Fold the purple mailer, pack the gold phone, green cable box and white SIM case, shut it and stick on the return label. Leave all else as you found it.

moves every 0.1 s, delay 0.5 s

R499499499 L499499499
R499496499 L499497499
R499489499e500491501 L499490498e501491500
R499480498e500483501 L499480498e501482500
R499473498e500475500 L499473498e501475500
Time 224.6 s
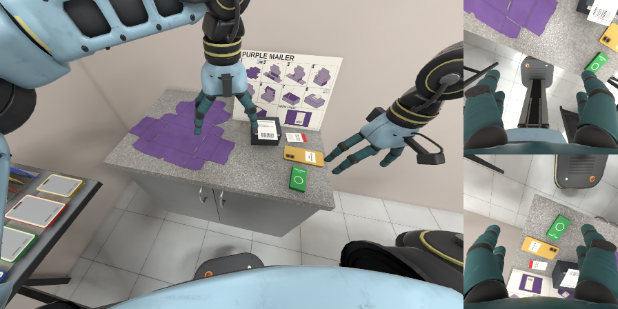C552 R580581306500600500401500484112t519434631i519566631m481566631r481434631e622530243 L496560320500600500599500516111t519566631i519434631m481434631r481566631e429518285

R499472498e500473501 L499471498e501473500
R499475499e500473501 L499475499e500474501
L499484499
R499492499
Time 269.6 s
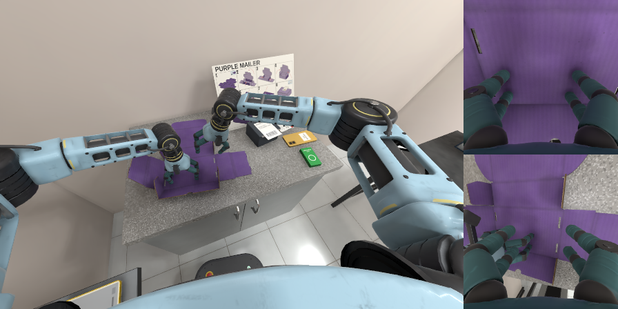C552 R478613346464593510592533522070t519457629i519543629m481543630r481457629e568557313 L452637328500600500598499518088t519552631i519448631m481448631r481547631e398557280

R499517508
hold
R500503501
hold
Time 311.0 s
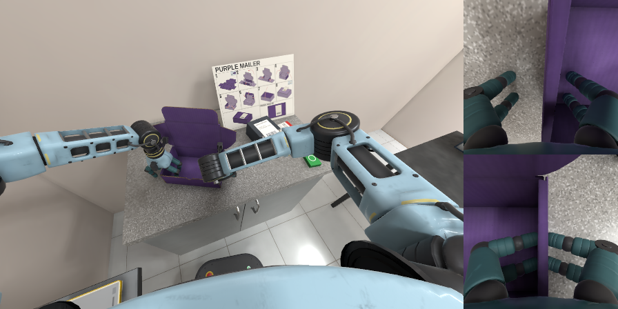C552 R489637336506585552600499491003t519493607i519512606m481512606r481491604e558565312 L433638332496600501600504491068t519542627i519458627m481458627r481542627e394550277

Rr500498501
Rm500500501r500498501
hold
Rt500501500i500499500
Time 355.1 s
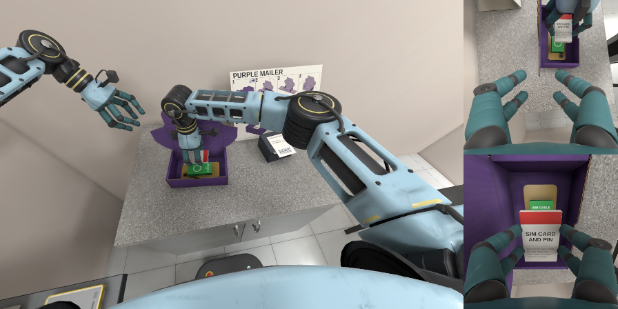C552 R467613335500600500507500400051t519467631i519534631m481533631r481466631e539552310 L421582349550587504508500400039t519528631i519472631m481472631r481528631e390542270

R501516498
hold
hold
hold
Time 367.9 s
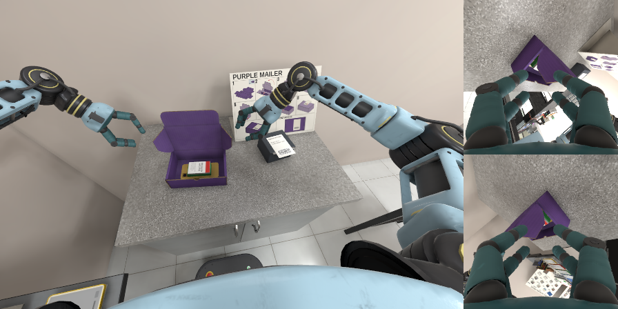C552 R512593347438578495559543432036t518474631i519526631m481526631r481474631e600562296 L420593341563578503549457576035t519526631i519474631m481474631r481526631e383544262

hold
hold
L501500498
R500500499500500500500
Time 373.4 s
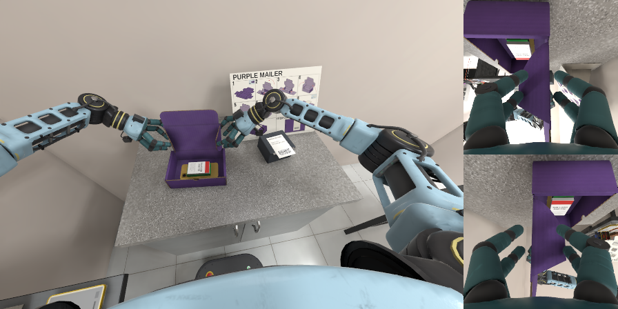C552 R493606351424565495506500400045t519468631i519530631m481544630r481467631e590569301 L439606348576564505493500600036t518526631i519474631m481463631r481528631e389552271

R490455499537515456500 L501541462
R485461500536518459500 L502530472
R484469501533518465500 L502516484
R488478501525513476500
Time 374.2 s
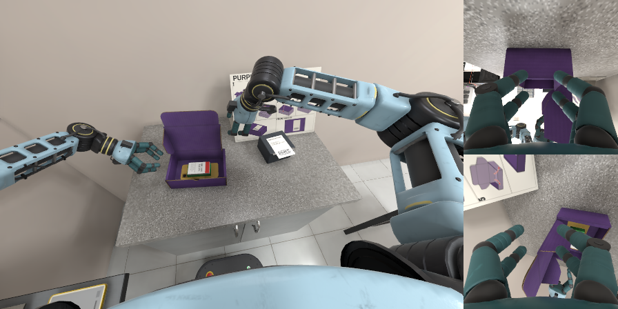C552 R502589352478587543504545411046t519469631i519531631m481532631r481469631e590550305 L428622334577564505493500600036t518526631i519474631m481473631r481526631e382557260

hold
hold
Li500499500
Lt500511502i500489502m500490502r500510502
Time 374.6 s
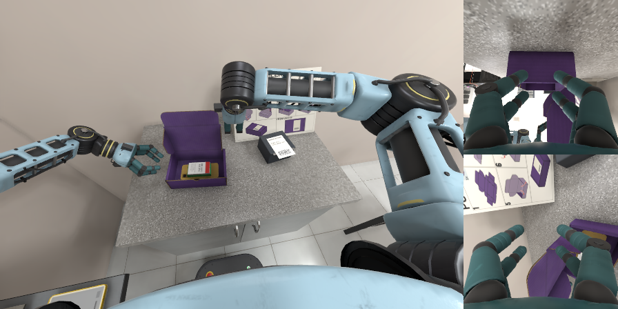C552 R500585353495581558505558419046t519469631i519531631m481532631r481469631e579544309 L428623333577564505493500600036t518526631i519474631m481473631r481526631e382557259

Lt500531501i500466500m500466500r500534500
Lt500555490i500447492m500449492r500552492
Lt500553483i500446484m500443481r500557481
Lt501539481i500459480m500458480r500542480
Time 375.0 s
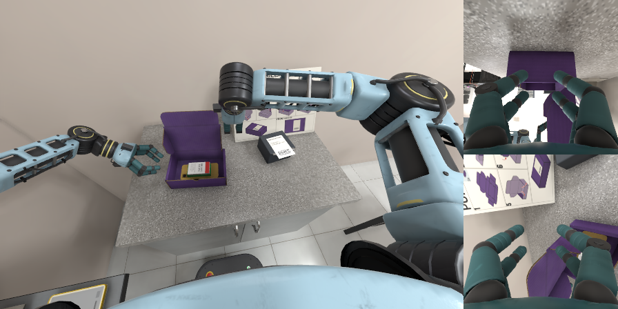C552 R500584353496581559505559419046t519469631i519531631m481532631r481469631e578544309 L428622333576564505493500600036t518526631i519474631m481473631r481526631e381557259

Li500477485
hold
hold
L516508500
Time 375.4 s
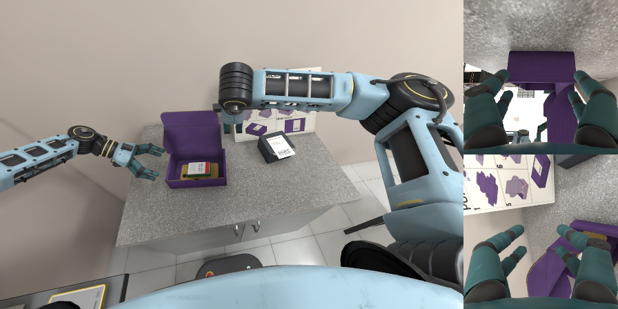C552 R500584353496581559505559419046t519469631i519531631m481532631r481469631e578544309 L428622333576564505493500600111t518567629i519437631m481438631r481562631e381557259

R498499499 L530518502
R484499499 L542526502e512510519
R467500499e466497507 L544529503e514511520
R451500498 L534528502
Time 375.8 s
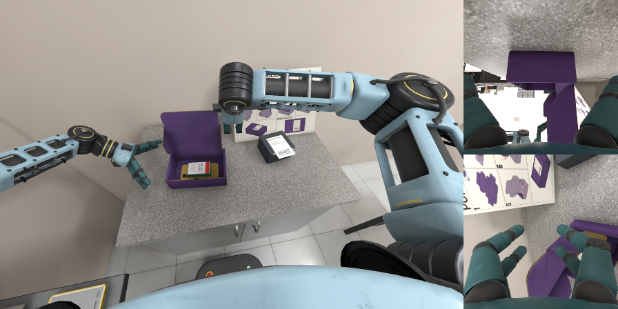C552 R500584353496581559505559419046t519469631i519531631m481532631r481469631e578543309 L428622333576564505493500600111t519594613i519407614m481406614r481594614e381557259

R440499497 L521525500
R436499496502500500500 L509517499
R438501496506500501500
R450505496514499502500 Lm500502502r500498502
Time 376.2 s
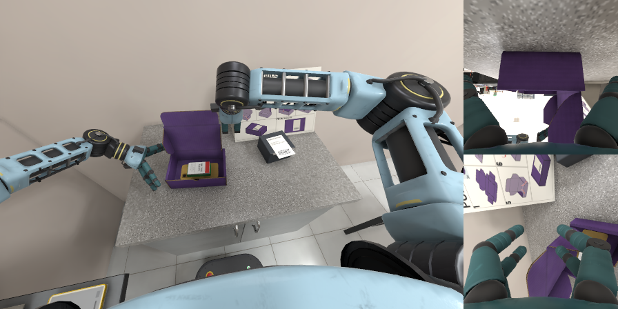C552 R497584353496581559505559419046t519469631i519531631m481532631r481469631e576543310 L437628334577564504494501600111t519594613i519406613m481405613r481595613e383558262

R465509498522499502500 L502505499m500503503r500497503
R480512499528499502500 Lm500504504r500496504
R491514499532499503500 Lm500505504r500495504
R497516499534499503500e486505498 Lm500506505r500495505
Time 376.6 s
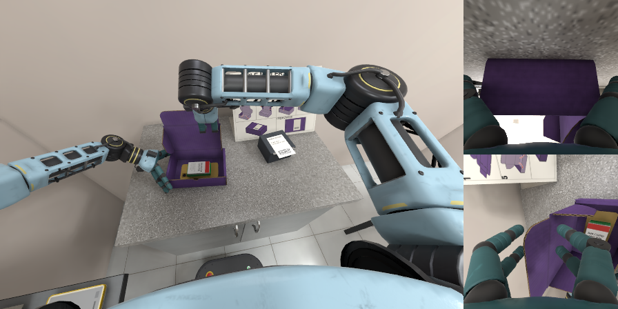C552 R479583352497581559505559419046t519469631i519531631m481532631r481469631e559541312 L443634334577564505493500600111t519594613i519406613m481403611r481597611e386561266

R499518501534499503500e479497495 Lm500505504r500495504
R499520505534500503500e471495492 Lr500497502
R500524511533500502500m500500501e463499489
R500526518529499502500i500499501m500499501e462505488 Lm500500499
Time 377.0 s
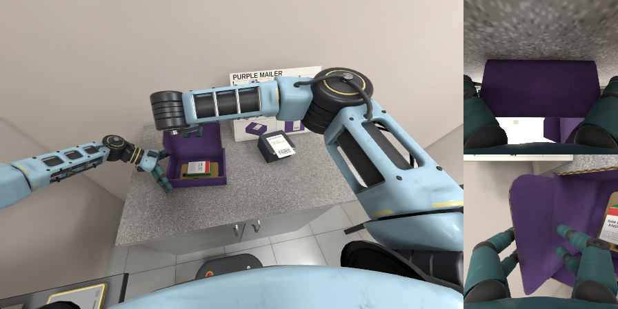C552 R467586353496565576504576435046t519469631i519531631m481531631r481469631e546542312 L443634335576565505493500600111t519594613i519406613m481403610r481597610e387561267

R500524522524499502500t500507499i500492499m500493500r500510499 Lm500499499
R500516518516499501500t500511498i500485497m500490498r500517497 Lr500499500
R501508509i500490498 Lm500498498r500500499
R502495493503501500500t500507499i500494500m500496500r500511498 Lm500498498
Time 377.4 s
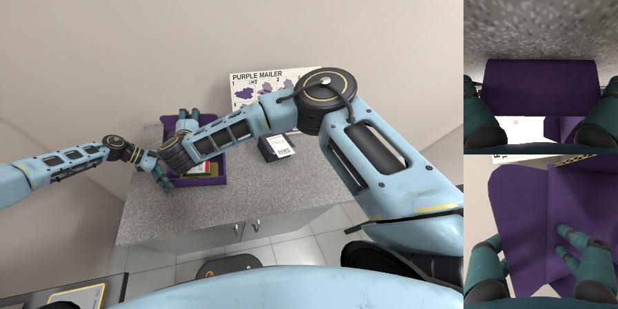C552 R466591354495533594502594467048t519467631i519531630m481531630r481467631e540542311 L443634335576565505493500600111t519594613i519406613m481408615r481593614e386561267

R503486476499501500500t500504500i500501502m500500502r500507499 Lr500502498
R504478462497501499500t500502500i500503501m500502501r500503499
R504472456496501499500t500500501i500504501m500503501r500501500e500471495 Lr500504497
R504463459495501499500t500501500i500501500m500501500r500502500e501462492 Lm500498498r500503497
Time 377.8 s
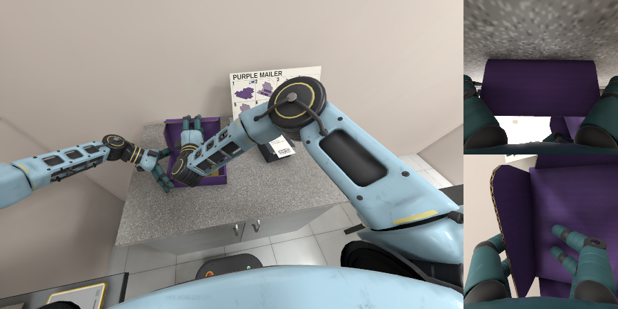C552 R466597359493510599500600490032t519473630i519521629m481522629r481473631e531544308 L443634335576565505493501600111t519594613i519406613m481407614r481592615e387561267

R504455466494501499500i500500501m500501501r500501501e502454488 Lr500502498
R503446478494501499500t500494500i500509501m500509501r500493501e509449486
R502442490494501499500t500492501i500510501m500510501r500491501e516453487
R501446506494501500500t500493501
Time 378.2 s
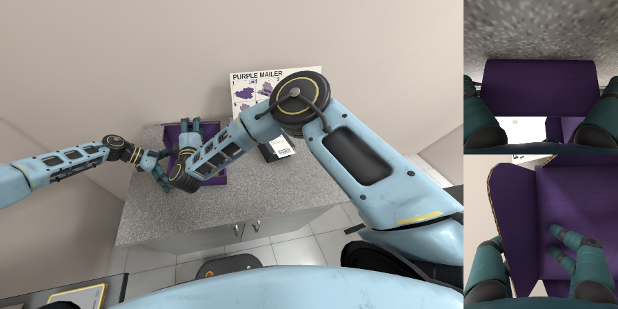C552 R467592351493510599500599490027t519476630i519520630m481520630r481478630e531542307 L443634335576565505493500600111t519594613i519406613m481406613r481592614e387561267

R500455520495500500500
R499471532496500500500
R499485536
R499500528 Lr500500499
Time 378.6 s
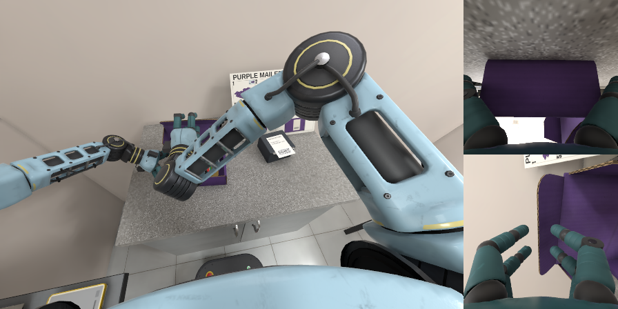C552 R467578341493516598501599484034t519474630i519524631m481525630r481476631e532529304 L444634335576565505493500600111t519594613i519406613m481405613r481595612e387561267

R500510516 Lr500500499
R500517506502500500500 Lr500500499
R501520502504500501500 Lr500502498
R501523502506500501500 Lr500504497
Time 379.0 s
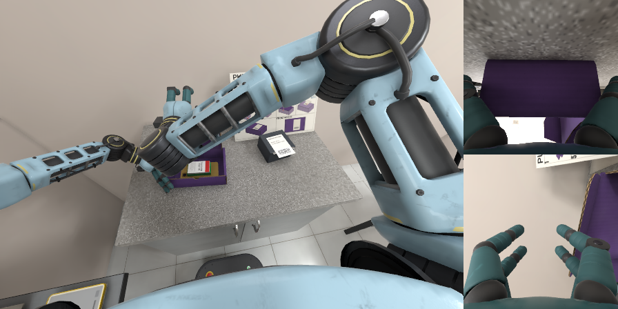C552 R467566346494521598501598479045t519469631i519530631m481531631r481470631e538520303 L443634335576565505493500600111t519594613i519406613m481405612r481595612e386561267

R501525503507500501500 Lr500504496
R501528504i500501500 Lr500502498
R501527503502500500500i500502500e489514502
R501521502m500502501 Lm500500499r500496504
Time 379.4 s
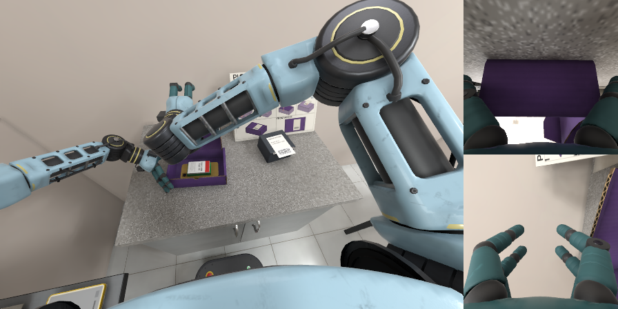C552 R466568353494521598501598479045t519469631i519530631m481531631r481470631e538522304 L443634335576565505493500600111t519594613i519406613m481405612r481592615e386561267

Lm500500499r500495505
Rm500503501 Lm500500499r500494506
Ri500503500 Lm500498498r500495504
Lm500496497r500495504
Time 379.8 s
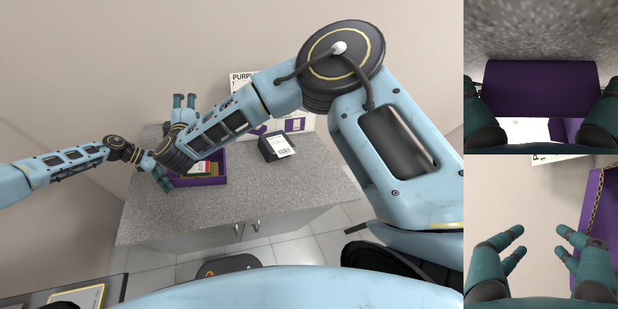C552 R466575354494515599500599485044t519469631i519530631m481530631r481469631e535526305 L444634335576565505493500600111t519594613i519406613m481405612r481599608e387561267

Ri500503501m500502500 Lm500496496
hold
hold
R501507503495500499500 Lt500497502i500503502m500506506r500498501
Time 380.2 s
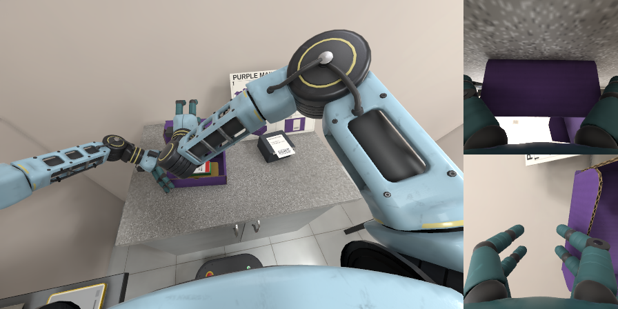C552 R466579354494515599501599485045t519469631i519530631m481531631r481469631e533529305 L443634335576565505493501600111t519594613i519406613m481408615r481596611e387561267

R501512506490500499500i500501500 Lt500487508i500513508m500518513r500499500
R501514507484500499500 Li500513508r500501500
R501510506480500499500 Lt500487508i500513508m500501501r500501499
R501506504478499499500 Lt500488508i500512508
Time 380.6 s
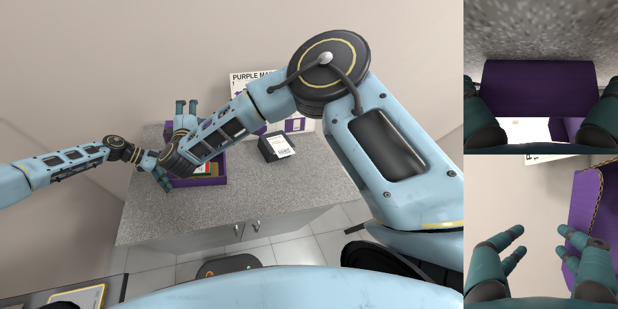C552 R466580354494516599501599484047t519469631i519532631m481532632r481469631e533529305 L443634335576565506493500600111t519594613i519406613m481401608r481592615e387561267

R501504502476499499500i500502500m500502500 Lt499500500i500512508r500498502
R501502501475499499500m500504500 Lt500497501i500505503m500512509r500497503
R501502499474500498500i500506500m500506500 Lt500497502i500508504m500518513r500497503
R501502499474500498500i500508501m500508501 L502504499500501499500t500496502i500507503
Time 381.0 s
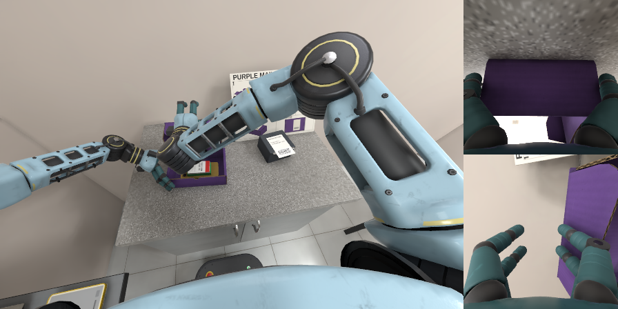C552 R466583356495527596502596473046t519469631i519532631m481531631r481469631e535530306 L443634335576565505493501600111t519583620i519417620m481412617r481595612e387561267

R501503499474500498500i500509501m500509501 Lm500513509
R501504497474499499500i500510501m500510501 Lt499495503i500504502m500510507r500494505
R501506495474499499500i500511501m500511501
R501507493475499499500i500511501m500511501
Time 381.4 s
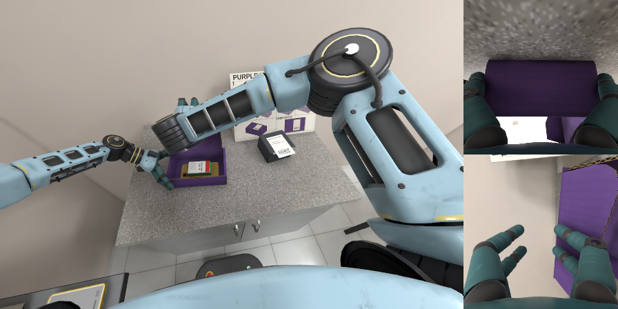C552 R467584356495551586503586449041t519469631i519526630m481526630r481469631e540529308 L443634335576565505493500600111t519582621i519419622m481408615r481595612e387561267

R501509490475500499500i500512502m500512502 Lt500495503i500505503r500497503
R502512486474500498500i500513502m500513502
R502517481475500498500i500513502m500513502
R503521474481500499500
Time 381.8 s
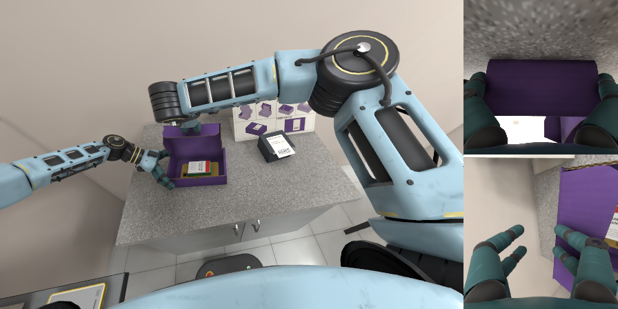C552 R467585355496573568505568427042t519469631i519527630m481527630r481469631e543530309 L443634335576565505494501600111t519582621i519420622m481411617r481594613e387561268

R503524467
R504528462i500503500m500503500e506503502
R503531462500500500500i500501500m500501500e505504502
R503535465503500500500i500499500m500499500e501504501
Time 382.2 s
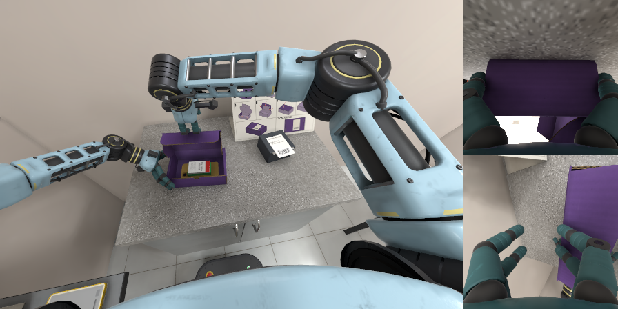C552 R467587351497589545506545411047t519469631i519532631m481532631r481469631e543532310 L443634335576565505493500600111t519582621i519420622m481411617r481595612e387561268

R503537469505500500500i500498500m500498500e500509502
R503538477506500500500i500497500m500497500e495509501 Li500504502m500511507r500495505
R503538484506500500500i500497500m500497500
R502537490505500501500i500497500m500497500
